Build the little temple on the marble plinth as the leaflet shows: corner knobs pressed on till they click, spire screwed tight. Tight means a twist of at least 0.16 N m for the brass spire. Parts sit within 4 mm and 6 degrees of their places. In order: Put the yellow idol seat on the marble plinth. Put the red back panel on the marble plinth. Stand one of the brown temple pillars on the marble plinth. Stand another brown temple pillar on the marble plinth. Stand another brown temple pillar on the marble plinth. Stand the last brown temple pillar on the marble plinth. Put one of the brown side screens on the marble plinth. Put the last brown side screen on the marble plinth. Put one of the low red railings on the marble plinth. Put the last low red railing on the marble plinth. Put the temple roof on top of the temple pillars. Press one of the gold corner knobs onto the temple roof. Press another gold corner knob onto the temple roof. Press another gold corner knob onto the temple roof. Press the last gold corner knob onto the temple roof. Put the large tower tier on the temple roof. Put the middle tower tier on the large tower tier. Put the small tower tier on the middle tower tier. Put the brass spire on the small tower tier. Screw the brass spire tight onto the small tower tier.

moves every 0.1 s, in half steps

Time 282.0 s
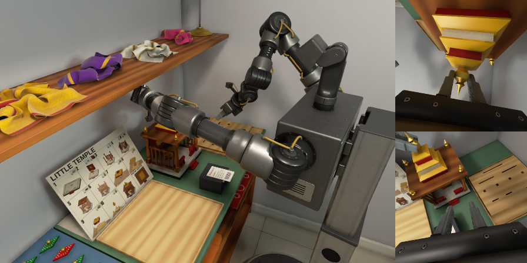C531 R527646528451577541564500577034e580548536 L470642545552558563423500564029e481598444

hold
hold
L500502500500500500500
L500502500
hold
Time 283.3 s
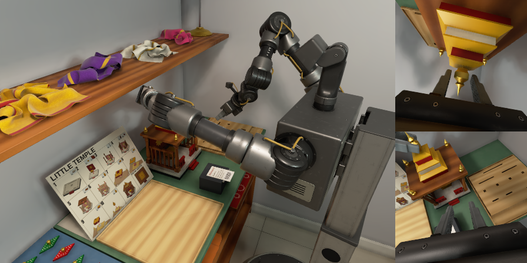C531 R527646528451577541564500577034e580548536 L469642545536558573410500544043e477592435

L497500501500458500500
L497500501500458500500e497470473
L496498500499460502500
L497498501499460502500
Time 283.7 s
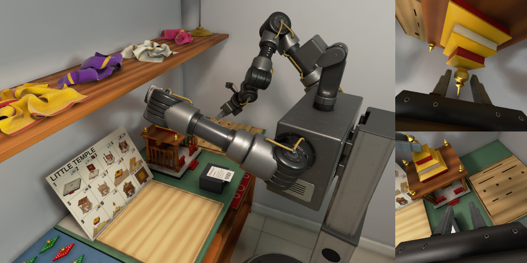C531 R527646528451577541564500577034e580548536 L468642546513558580401500516043e476586429

L497498501500460500500
L498500499500458500500
L496500499500458500500
L496500499500460500500
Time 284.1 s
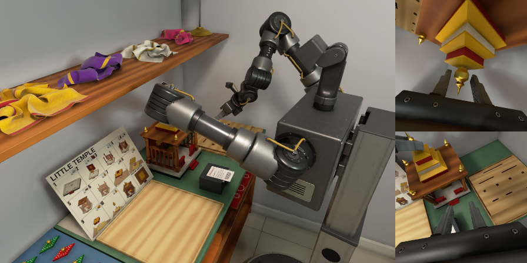C531 R527646528451577541564500577034e580548536 L468642545492558581400500490043e477582429

L497500501500460500500
L497500501500458500500
L498500499499458502500
L498498499499458502500
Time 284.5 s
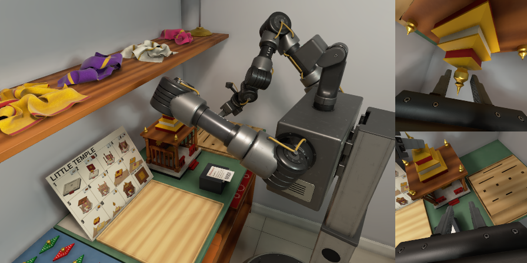C531 R527646528451577541564500577034e580548536 L467642545469558576408501462043e481579435

L498498499500458500500
L498500499500458500500e544488559
L497502497500460500500
L499500497498458499500
